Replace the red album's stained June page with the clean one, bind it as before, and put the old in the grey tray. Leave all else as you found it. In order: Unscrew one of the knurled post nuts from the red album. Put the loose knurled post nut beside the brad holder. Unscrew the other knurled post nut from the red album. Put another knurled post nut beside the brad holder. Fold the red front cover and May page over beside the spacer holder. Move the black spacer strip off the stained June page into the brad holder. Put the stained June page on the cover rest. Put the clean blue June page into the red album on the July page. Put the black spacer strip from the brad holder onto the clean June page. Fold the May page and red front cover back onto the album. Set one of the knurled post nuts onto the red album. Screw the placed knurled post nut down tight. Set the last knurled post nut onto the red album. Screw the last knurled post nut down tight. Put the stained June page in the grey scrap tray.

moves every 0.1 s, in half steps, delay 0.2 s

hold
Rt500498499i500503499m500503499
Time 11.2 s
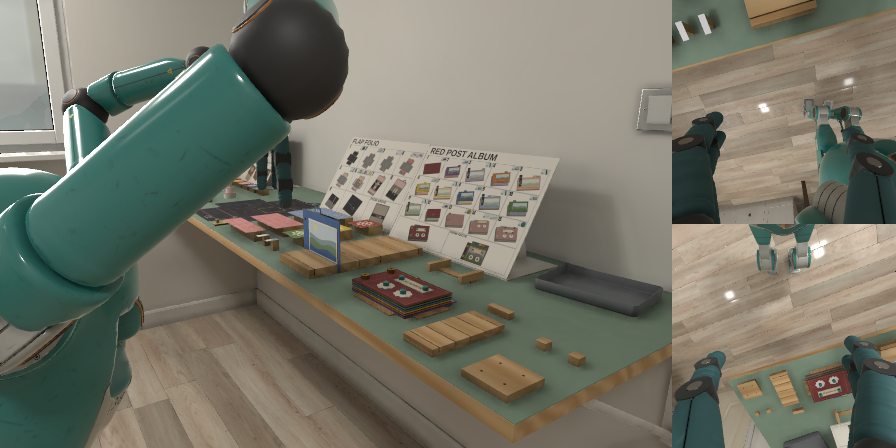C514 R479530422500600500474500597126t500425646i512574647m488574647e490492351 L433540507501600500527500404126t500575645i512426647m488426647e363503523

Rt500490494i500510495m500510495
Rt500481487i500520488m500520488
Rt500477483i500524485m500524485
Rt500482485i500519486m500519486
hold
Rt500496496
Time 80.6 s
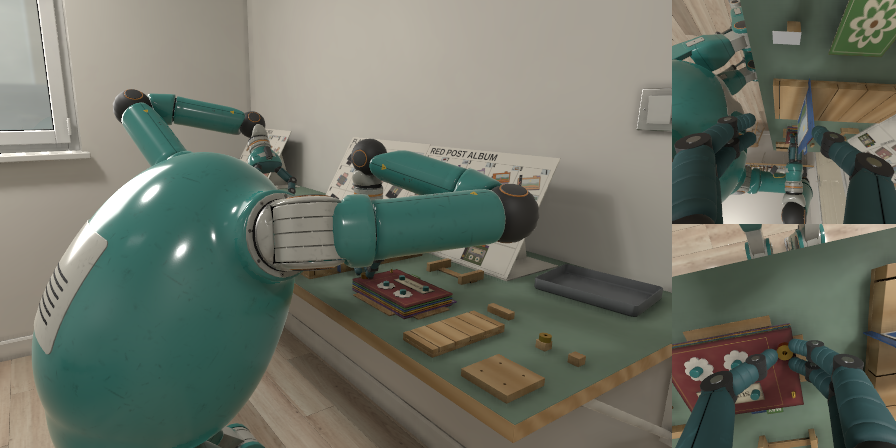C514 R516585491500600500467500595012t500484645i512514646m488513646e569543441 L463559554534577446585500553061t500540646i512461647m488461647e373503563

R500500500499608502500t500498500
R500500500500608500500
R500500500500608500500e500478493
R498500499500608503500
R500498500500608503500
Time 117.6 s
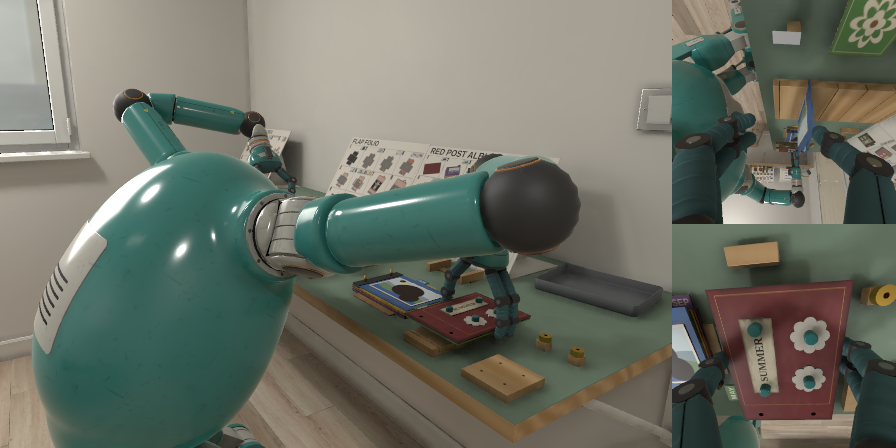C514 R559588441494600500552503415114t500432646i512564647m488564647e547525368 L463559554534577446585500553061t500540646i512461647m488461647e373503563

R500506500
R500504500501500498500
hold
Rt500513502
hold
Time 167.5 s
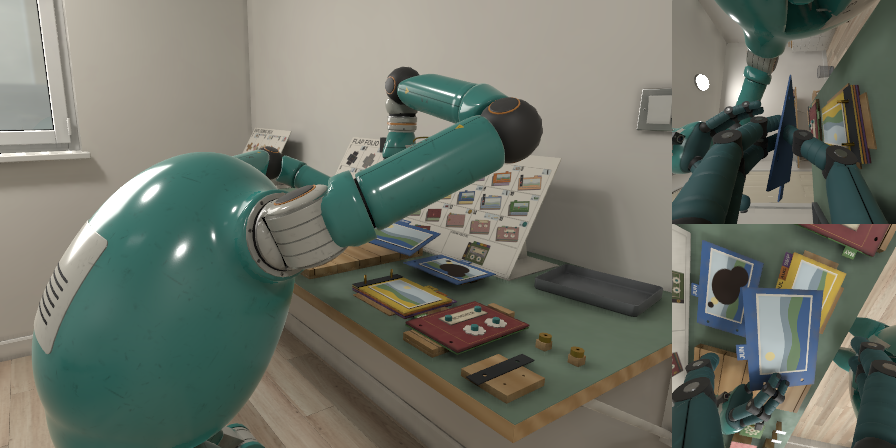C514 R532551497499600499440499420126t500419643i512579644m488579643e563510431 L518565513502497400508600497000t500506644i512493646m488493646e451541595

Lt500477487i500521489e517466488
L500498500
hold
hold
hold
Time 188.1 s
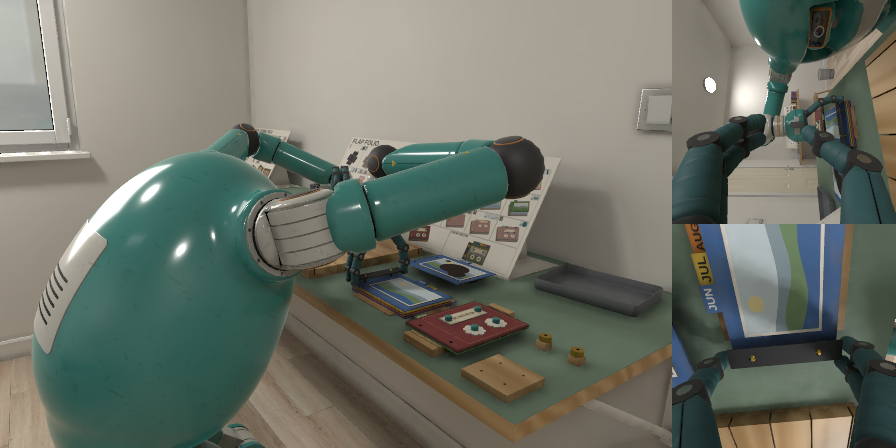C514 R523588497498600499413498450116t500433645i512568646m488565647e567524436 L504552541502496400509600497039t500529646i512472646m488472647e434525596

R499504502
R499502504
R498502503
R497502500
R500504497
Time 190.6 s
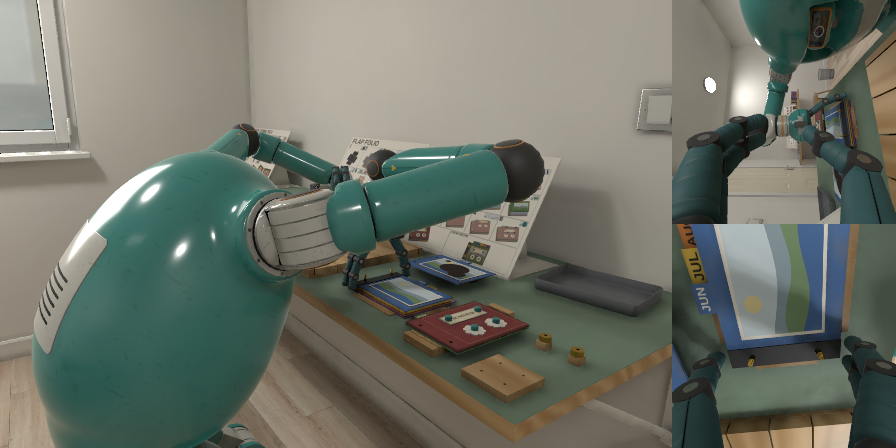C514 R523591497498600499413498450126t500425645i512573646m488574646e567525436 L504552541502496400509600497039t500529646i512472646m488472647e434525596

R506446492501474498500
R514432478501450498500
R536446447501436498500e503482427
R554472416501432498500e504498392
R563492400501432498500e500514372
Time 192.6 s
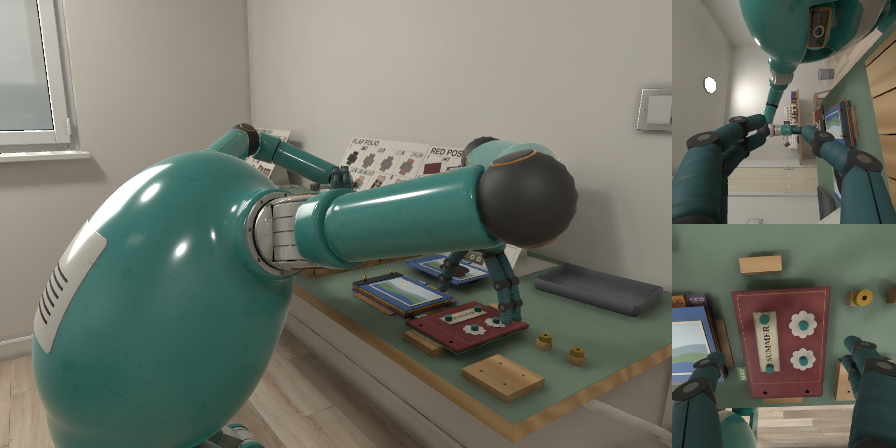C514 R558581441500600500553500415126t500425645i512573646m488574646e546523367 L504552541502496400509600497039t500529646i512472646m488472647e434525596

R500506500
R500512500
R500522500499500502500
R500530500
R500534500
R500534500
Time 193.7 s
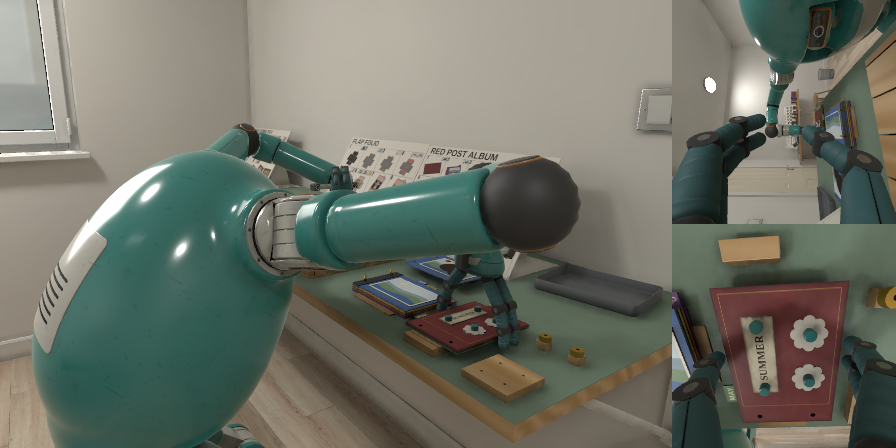C514 R558591441499600499553500415126t500425645i512573646m488574646e547524368 L504552541502497400509600497039t500529646i512472646m488472647e434525596

R500500500t500505500i500495500m500495500
Rt500506500i500494500
Rt500506500i500495500m500495500
Rt500504500i500495500m500495500
Rt500502502i500498501m500498501
Rt500513504i500489503m500490503
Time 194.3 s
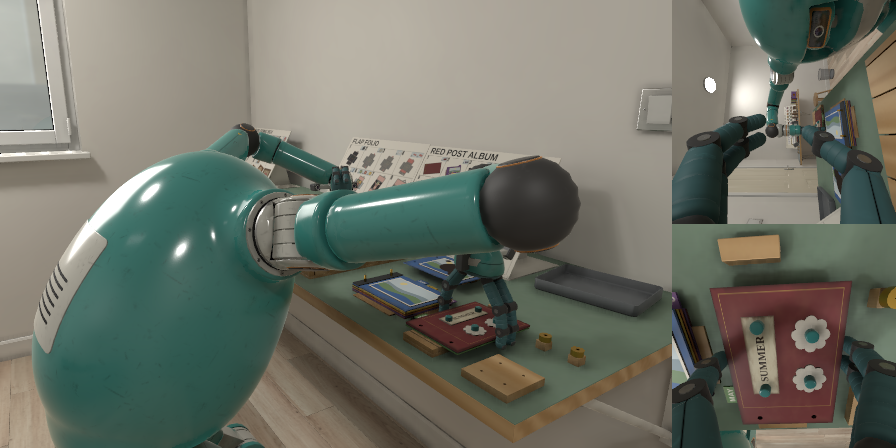C514 R558591441499600499553500415119t500431645i512567647m488567647e547524368 L504552541502496400509600497039t500529646i512472646m488472647e434525596

Rt500526505i500481504m500481504
Rt500532503i500476503m500477503
hold
Rt500531502i500475503m500476503
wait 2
R500496500496500502500
R500492500496500505500
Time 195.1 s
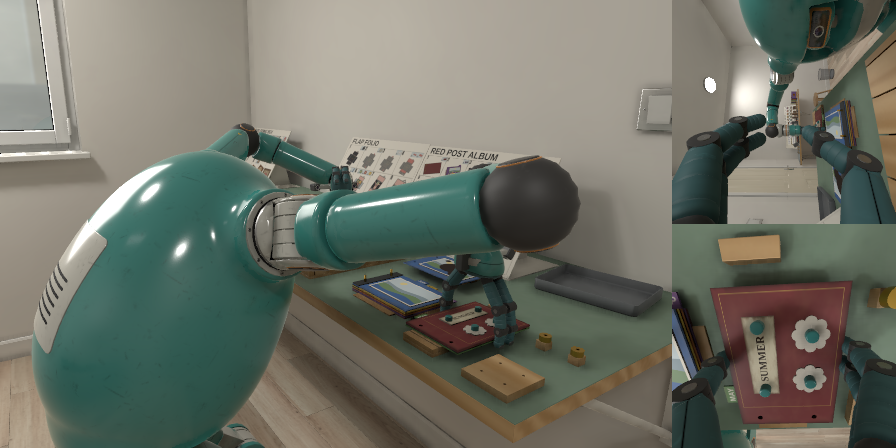C514 R558591441499600500553500415113t500434647i512565647m488565648e547524368 L504552541502496400509600497039t500529646i512472646m488472647e434525596

R502486501496500505500t500529502i500477502m500478502
R500480500496500505500
R500478500t500528502i500478502m500479502
R500476500500504500500t500526503i500480503m500481503
R498468503500518500500t500524503i500482503m500483503
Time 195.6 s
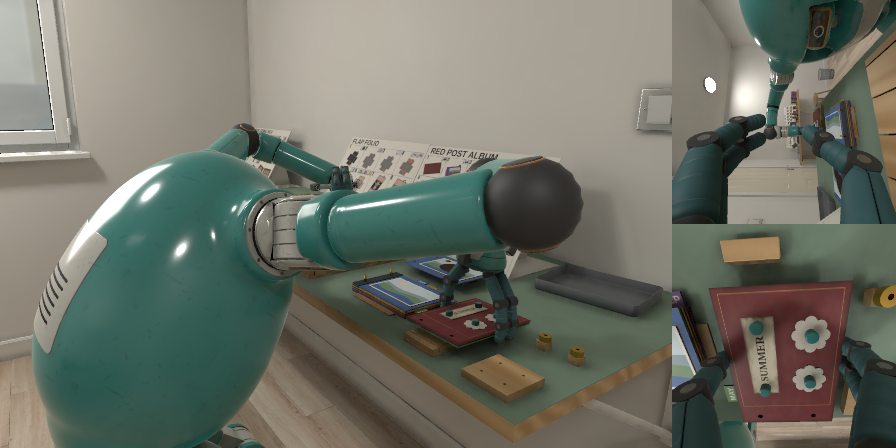C514 R558588441496600497553500415113t500434646i512564647m488564647e548525369 L504552541502496400509600497039t500529646i512472646m488472647e434525596

R494462508502534501500t500522503i500484503m500485503
R487466520502546501500t500520503
R479474531499550502500i500484503m500485503
R471484541500552500500
R469494544502552501500e525498534
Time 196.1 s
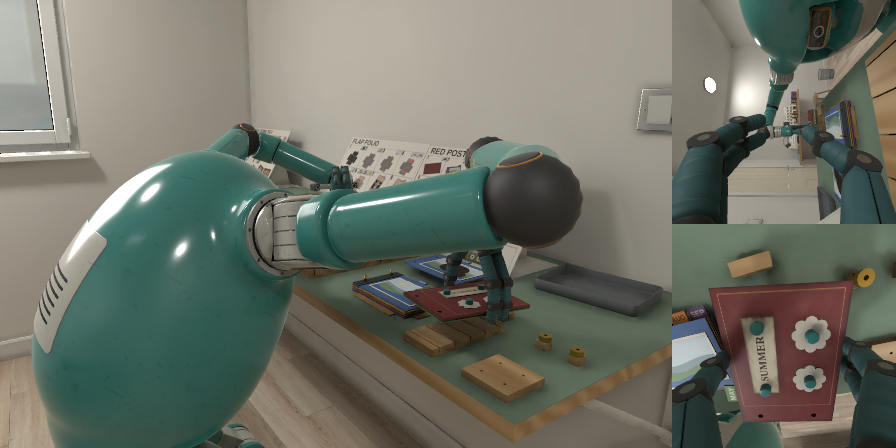C514 R557580443495600498532500405114t500433646i512565647m488565647e549524370 L504552541502497400509600497039t500529646i512472646m488472647e434525596

R469498544502552501500e525498537
R469500544502554501500e526500542
R468500546502554501500e526500545
R470498545500552500500e526496545
R469500544499552502500
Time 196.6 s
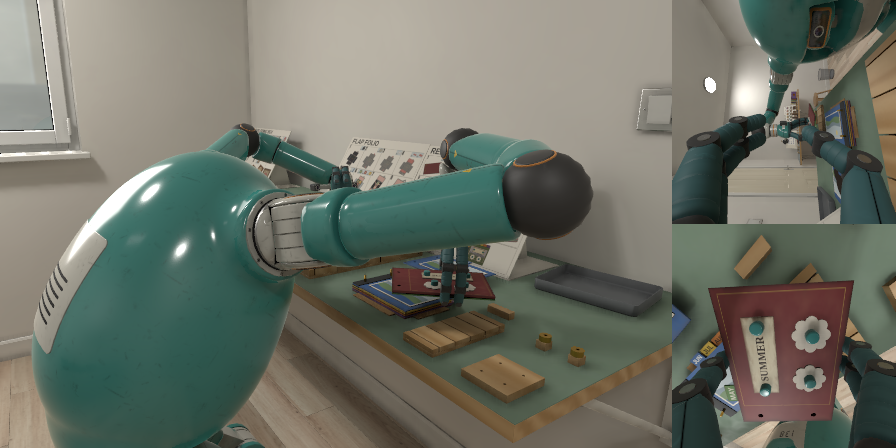C514 R549578455495600501483501401114t500433646i512565647m488565648e556524380 L504552541502496400509600497039t500529646i512472646m488472647e434525596

R469500544500552503500
R469500544502552501500
R469500544502554501500
R469504544500554500500
R471510541500550500500
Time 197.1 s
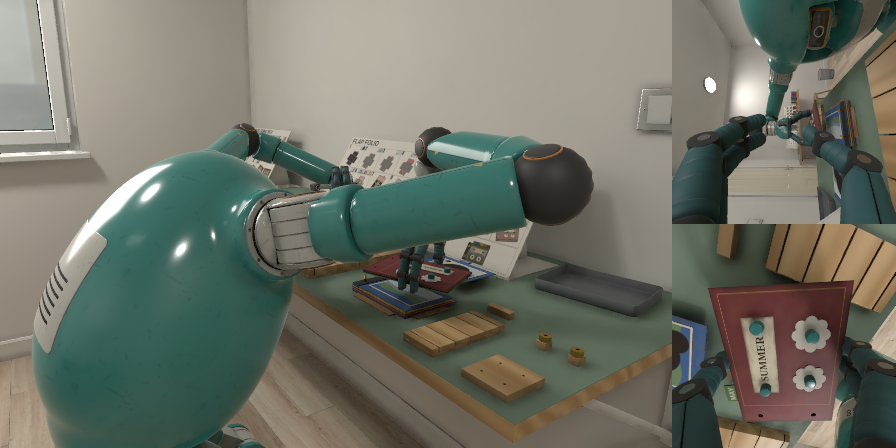C514 R541578468497600504438501422114t500433646i512565647m488565648e563523394 L504552541502496400509600497039t500529646i512472646m488472647e434525596

R480520530500530500500
R489524517502510501500e504502521
R495520506502502501500
R500512500
R500506500
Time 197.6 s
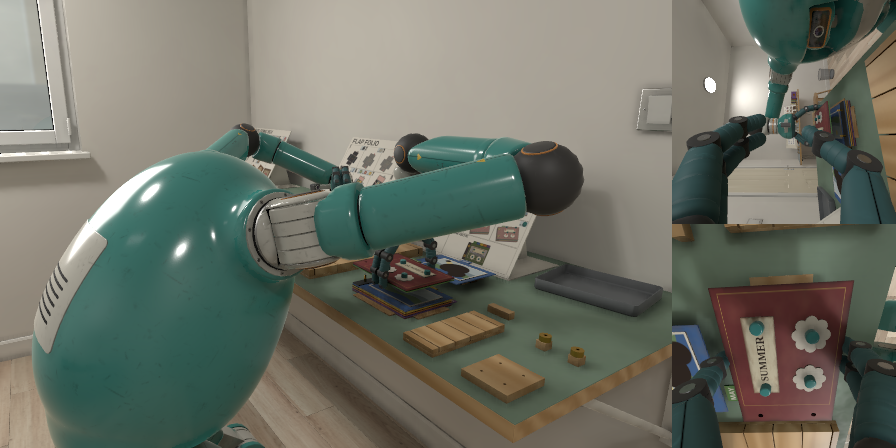C514 R535582477499600504415501447114t500433646i512565647m488565648e567524406 L504552541502496400509600497039t500529646i512472646m488472647e434525596

R500502500
hold
hold
hold
R500506500498500499500i500483503m500484503
R500514500497500498500
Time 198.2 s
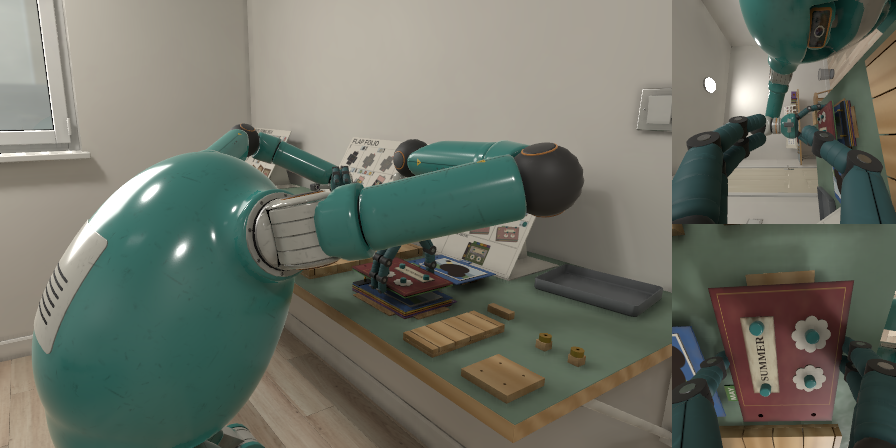C514 R534584477499600505415501447114t500433646i512565647m488565648e567524406 L504552541502496400509600497039t500529646i512472646m488472647e434525596

R500514500
R500512500
R500510500
R501508498
R502506497
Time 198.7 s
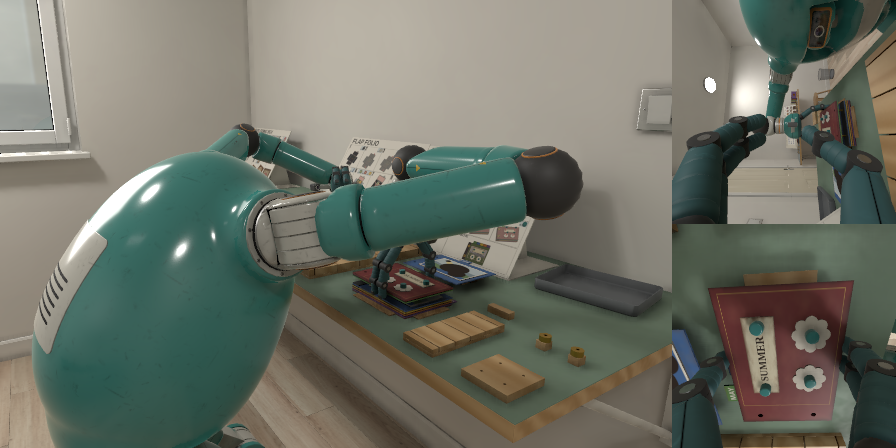C514 R534587477500600503415502447114t500433646i512565647m488565648e567525408 L504552541502496400509600497039t500529646i512472646m488472647e434525596

R502506497
R501506498
R501504498498500499500
R499502502497500498500
R495502506
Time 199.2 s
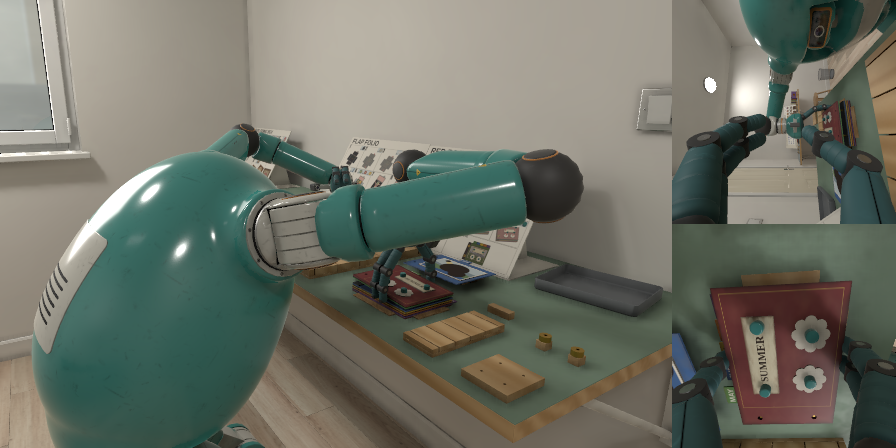C514 R535589477500600503415501447114t500433646i512565647m488565648e568526407 L504552541502496400509600497039t500529646i512472646m488472647e434525596

R498502506498500499500
R502502504498500499500
R504500498498500499500
R505500494498500499500
R502502494498502499500
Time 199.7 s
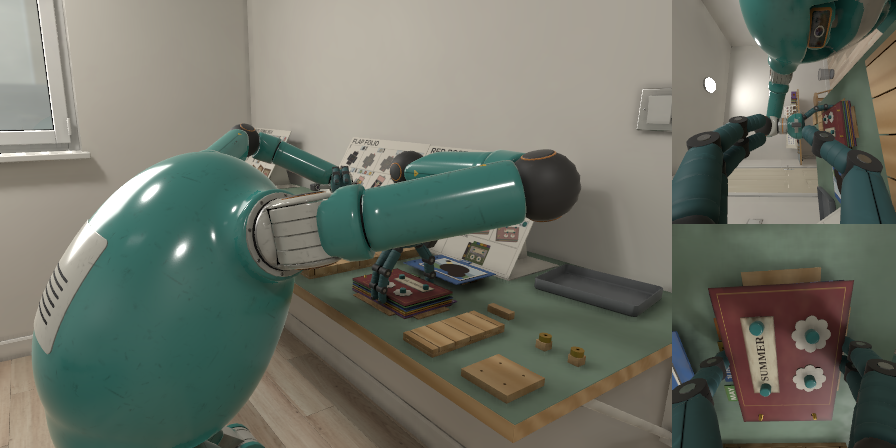C514 R534589478501600501415502447114t500433646i512565647m488565648e568527410 L504552541502496400509600497039t500529646i512472646m488472647e434525596

R498502496
R496502499498500499500
R495502504
hold
R499502502t500521503i500482503
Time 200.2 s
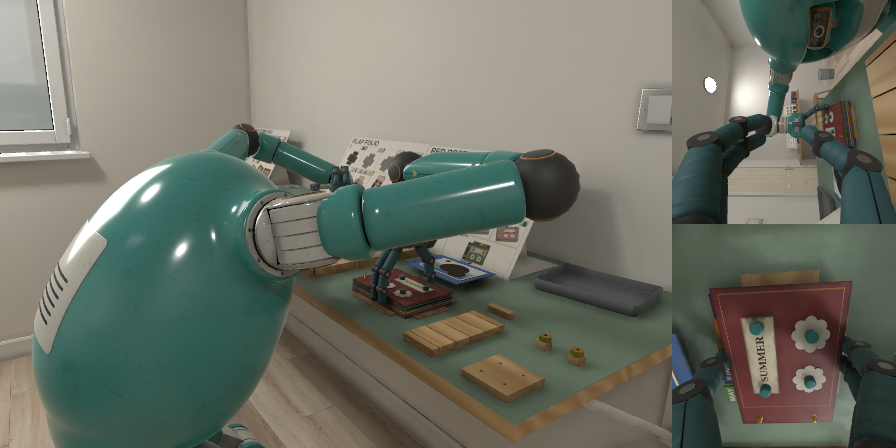C514 R534590477502600500415502447114t500433646i512565647m488565648e568527411 L504552541502496400509600497039t500529646i512472646m488472647e434525596

R500502500
R504504498
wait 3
Rt500510502i500491502m500492502
Rt500499500i500500501m500500501
Rt500499500i500501500m500501500
Rt500498500i500502500m500502500
Rt500497500i500503500m500503500
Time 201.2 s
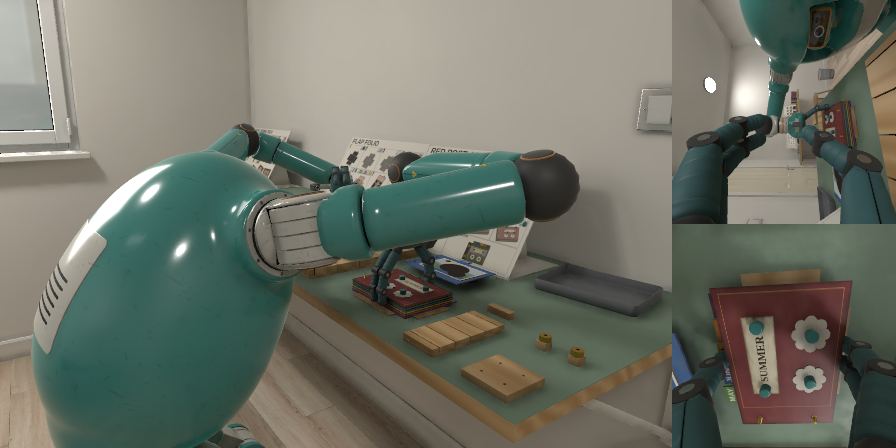C514 R534590477502600500415502447116t500432646i512566647m488566648e568527411 L504552541502496400509600497039t500529646i512472646m488472647e434525596

Rt500493499i500508499m500508498
Rt500486495i500512496m500512495
Rt500486494i500510496
Rt500488493
Rt500498499m500503499
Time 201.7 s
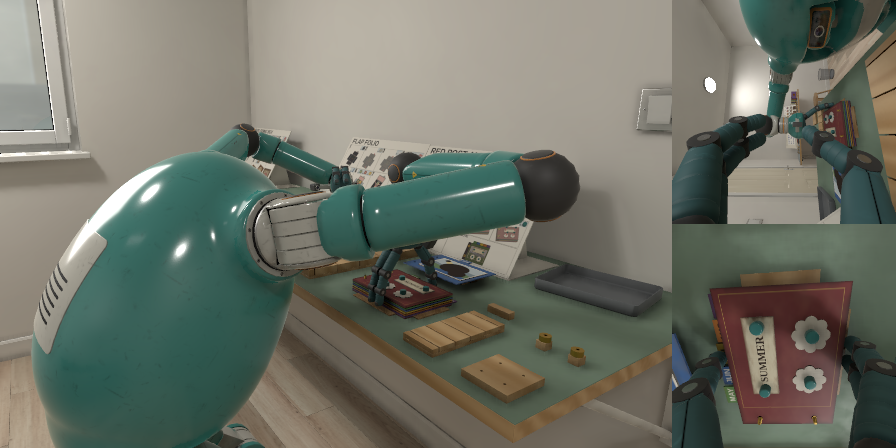C514 R534590477502600500415502447126t500424645i512574646m488574646e568527411 L504552541502496400509600497039t500529646i512472646m488472647e434525596

Rt500502501
hold
hold
hold
hold
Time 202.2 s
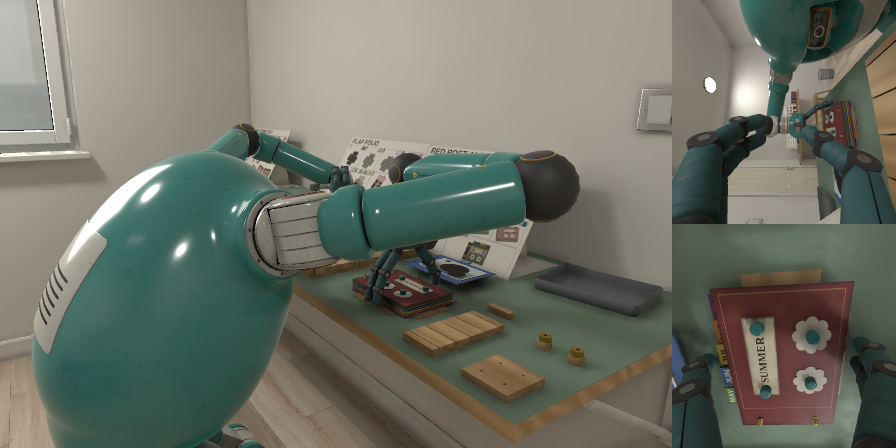C514 R535590477502600500415502447126t500418641i512580643m488581643e568527411 L504552541502496400509600497039t500529646i512472646m488472647e434525596

hold
R500486500t500509505i500492504m500491504
R500470500499498502500t500513505i500488504m500488504
R504448495500492503500t500512503i500488503m500489503
R511432486502484501500i500489501m500489501
R535440464500480500500i500488500m500488500e482474438
R560460440500478500500t500501500i500489500m500488500
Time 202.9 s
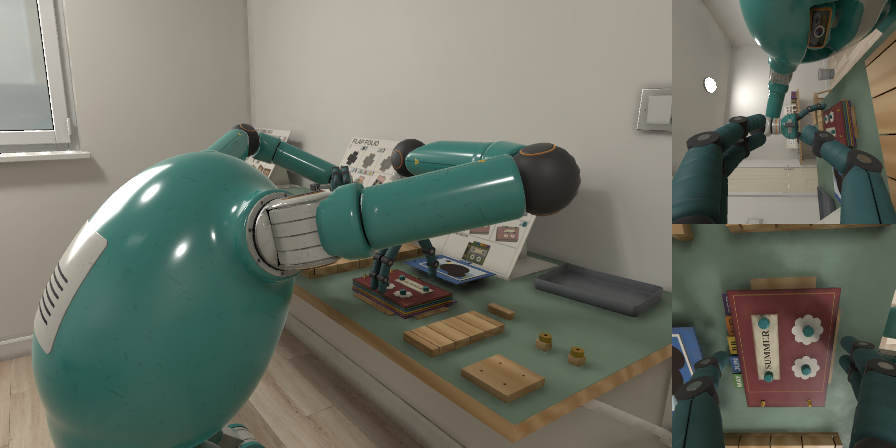C514 R535582476501600500417501444121t500431646i512568647m488569647e568524410 L504552541502496400509600497039t500529646i512472646m488472647e434525596

R574480426500478500500t500509500i500489500m500489500
R579496422500480500500t500510500i500489500m500488500
R581502423500480500500t500510500i500489500m500488500
R579502422498478499500t500508500i500489500m500488500
R579502422498478499500t500508500i500489500m500488500
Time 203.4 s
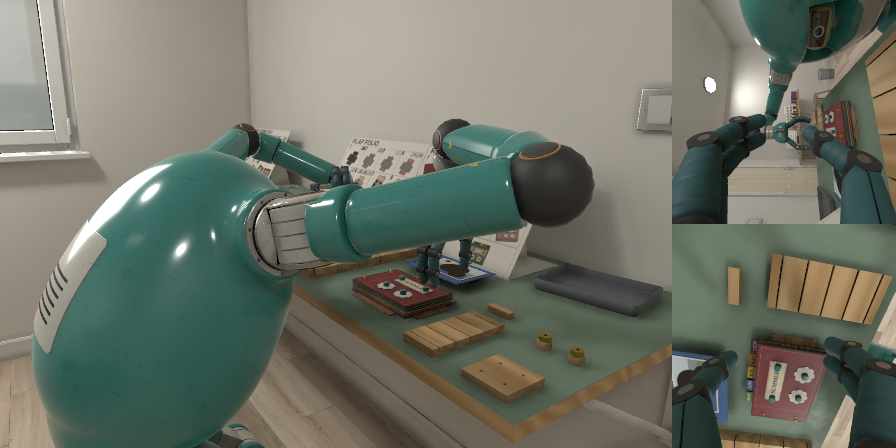C514 R553574459500600501430500429093t500440646i512550647m488550647e559523386 L504552541502496400509600497039t500529646i512472646m488472647e434525596

R579502422498480499500t500509500i500488500m500488500
R581502421500480497500t500510500i500488500m500488500
R577504423500478497500t500510500i500488500m500488500
R565514434500480497500t500510500i500489500m500494500
R553526450498482499500t500510500i500494500m500495500
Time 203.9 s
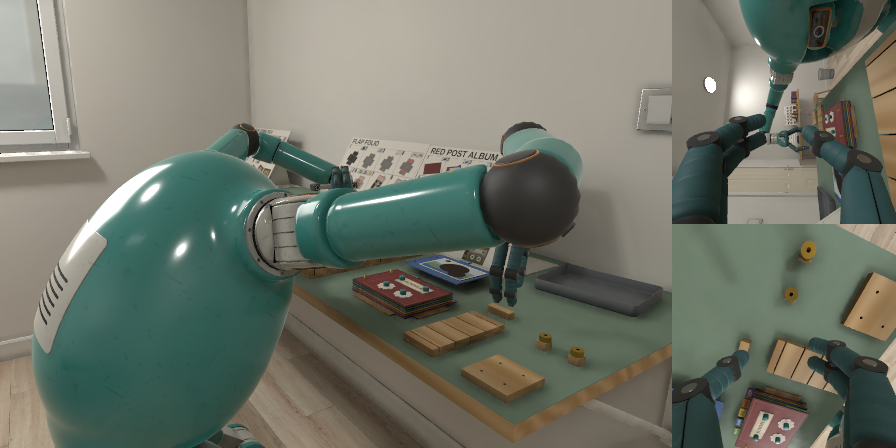C514 R574575437500600501445500416062t500454646i512533647m488532647e547523368 L504552541502496400509600497039t500529646i512472646m488472647e434525596

R532530471t500512500i500496500m500496500
R510526490t500512500
R500516500t500503499i500497499m500497499
R499508502t500511496i500491497m500490497
Rt500504499i500498499m500498499
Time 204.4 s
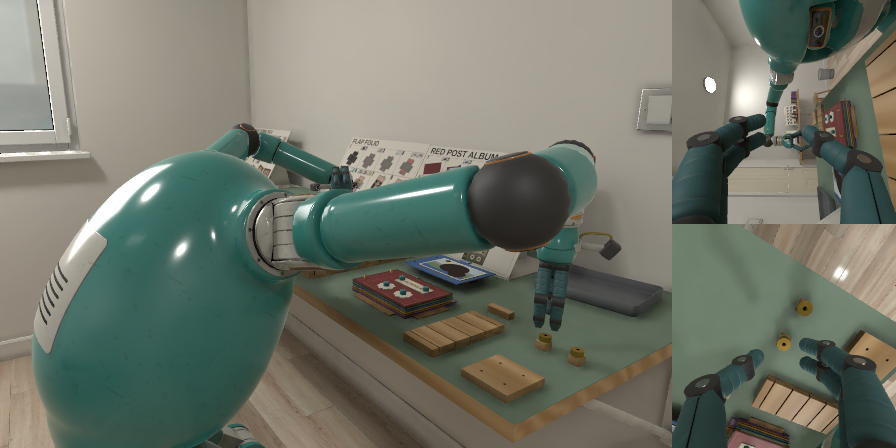C514 R583581427499600500454500411037t500470646i512524647m488525647e543523364 L504552541502496400509600497039t500529646i512472646m488472647e434525596

Rt500512498i500494499m500494499
Rt500499502i500505502m500505502
hold
Rt500497501i500502501m500502501
R502506501t500503499i500496499m500497499
